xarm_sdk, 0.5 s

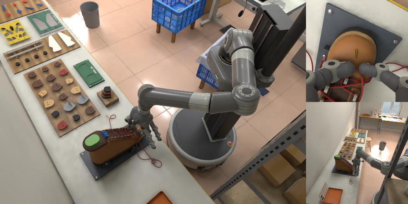R 623 239 77, 21 10 -97, -71 70 -8, 6, tips 0 -16 157, 30 123 158, 0 13 160, -30 123 158. Base. Camera 701 771 1128, -16 -55 -82, -98 21 5
arm.set_servo_cartesian([622.7, 239.2, 77.2, -175.0, 12.7, -133.4])
arm.set_gripper_position(32)
arm.move_thumb(0.0, -15.7, 157.4)
arm.move_index(30.3, 123.1, 157.9)
arm.move_middle(0.0, 13.4, 160.4)
arm.move_ring(-30.3, 123.0, 157.9)
base.move(0.0, 0.0, 0.0)

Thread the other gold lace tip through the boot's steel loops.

arm.set_servo_cartesian([622.8, 240.0, 75.2, -175.0, 12.7, -133.4])
arm.set_gripper_position(0)
arm.move_thumb(0.0, -10.8, 158.0)
arm.move_index(30.3, 124.0, 157.1)
arm.move_middle(0.0, 8.0, 159.9)
arm.move_ring(-30.3, 124.6, 156.4)
